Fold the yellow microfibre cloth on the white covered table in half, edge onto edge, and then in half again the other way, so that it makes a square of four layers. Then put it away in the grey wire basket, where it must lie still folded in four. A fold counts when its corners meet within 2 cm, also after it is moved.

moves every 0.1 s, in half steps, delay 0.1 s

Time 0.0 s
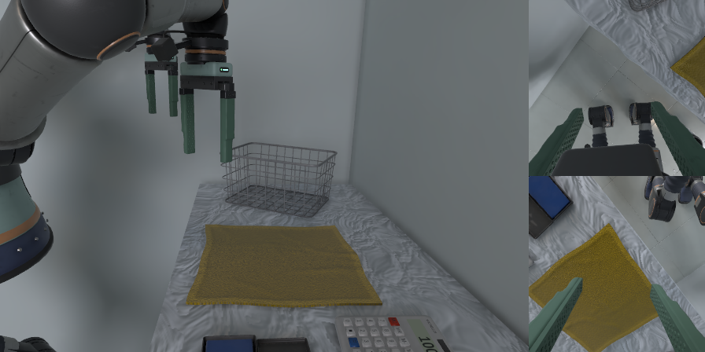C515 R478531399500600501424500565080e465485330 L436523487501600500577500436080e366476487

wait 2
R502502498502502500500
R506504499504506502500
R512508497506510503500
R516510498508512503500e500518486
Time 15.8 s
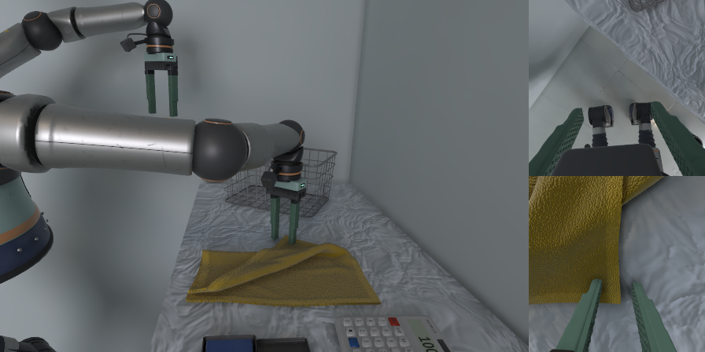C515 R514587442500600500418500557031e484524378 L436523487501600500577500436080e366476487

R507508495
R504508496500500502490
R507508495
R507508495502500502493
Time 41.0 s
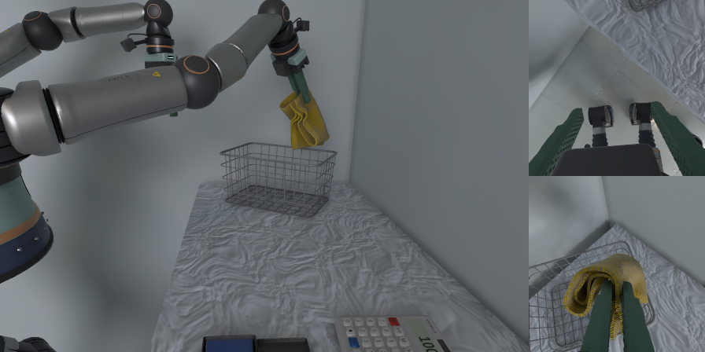C515 R527512494538576553568515428010e470501410 L436523487501600500577500436080e366476487

R502498504504506502500
hold
hold
hold
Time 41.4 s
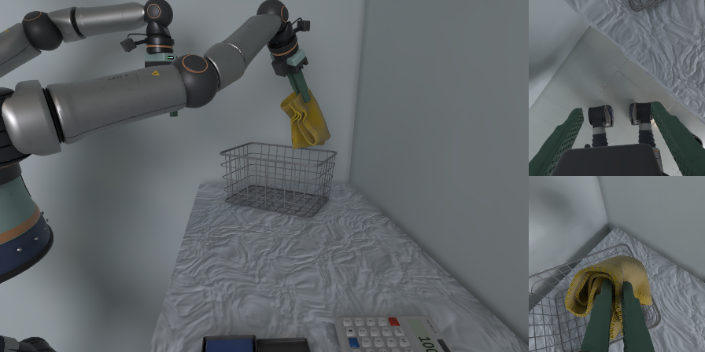C515 R527512495539576553566517427010e470501411 L436523487501600500577500436080e366476487

hold
R502520498
R506544499498498502500
R510572497494496503500
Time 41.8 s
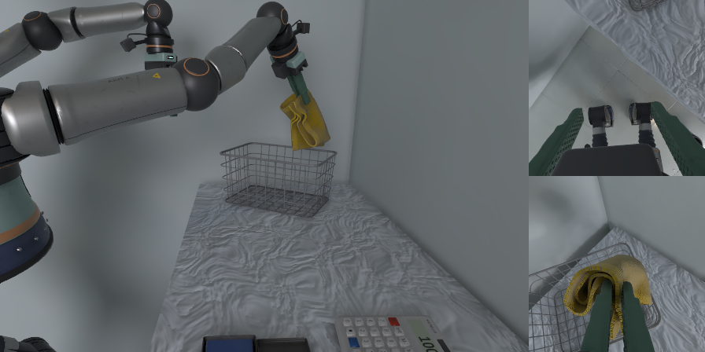C515 R528516495538576552566517427010e471504410 L436523487501600500577500436080e366476487

R512588497492494503500
R515598496492494503500
R513600495492494503500
R506596499490494503500
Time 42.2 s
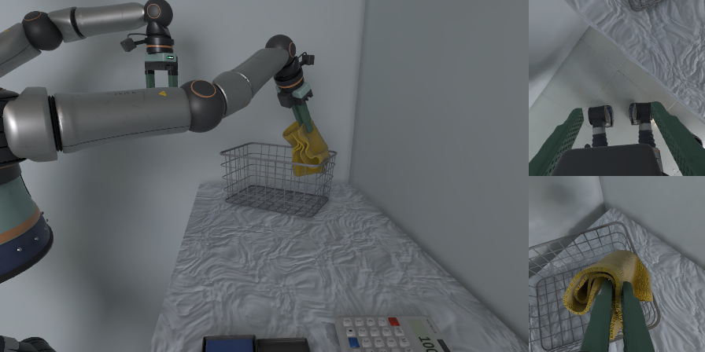C515 R530537494534580549569513429010e473514409 L436523487501600500577500436080e365476487

R498588504490494503500
R479574512491494505500
R462562520493492505500
R451548525493492507500
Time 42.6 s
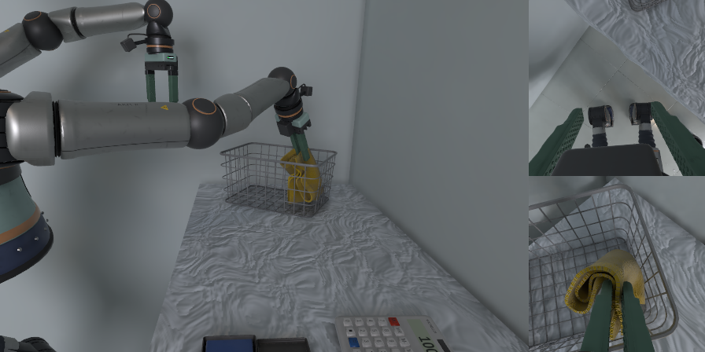C515 R526554496529585545573511432010e472520411 L436523487501600500577500436080e366476487

R447540526491492507500
R445534526491492507500
R447530526493492505500
R451526525493494505500
